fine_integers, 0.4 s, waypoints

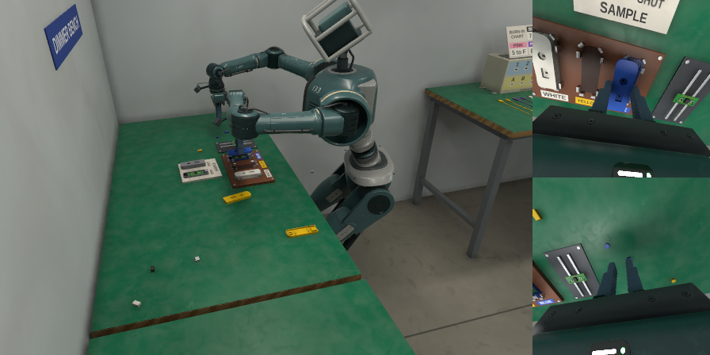R 525 -279 890, 0 -1 -100, 28 -96 1, 17. L 411 -7 860, -1 1 -100, 30 -95 -1, 34. Base. Camera 247 1426 1560, 4 -86 -50, -100 -3 -2
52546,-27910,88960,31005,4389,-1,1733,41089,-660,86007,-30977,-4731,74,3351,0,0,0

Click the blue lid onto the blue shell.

52534,-27896,88973,31008,4388,0,1733,41394,-1825,84804,-31103,-4510,-70,2460,-3,1,-1
